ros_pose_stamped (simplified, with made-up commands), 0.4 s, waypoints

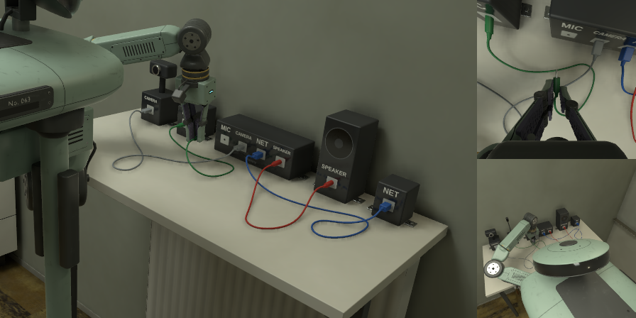R 636 -51 78, 14 -2 -99, 4 -100 3, 10. Base. Camera -524 -810 592, 81 44 -38, 52 -85 11
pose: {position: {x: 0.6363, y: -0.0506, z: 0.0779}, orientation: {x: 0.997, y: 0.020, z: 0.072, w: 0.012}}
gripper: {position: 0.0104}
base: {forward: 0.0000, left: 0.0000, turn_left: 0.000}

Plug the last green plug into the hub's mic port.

pose: {position: {x: 0.6842, y: -0.0609, z: 0.0565}, orientation: {x: 0.997, y: -0.070, z: 0.043, w: 0.002}}
gripper: {position: 0.0000}
base: {forward: 0.0002, left: 0.0000, turn_left: 0.000}
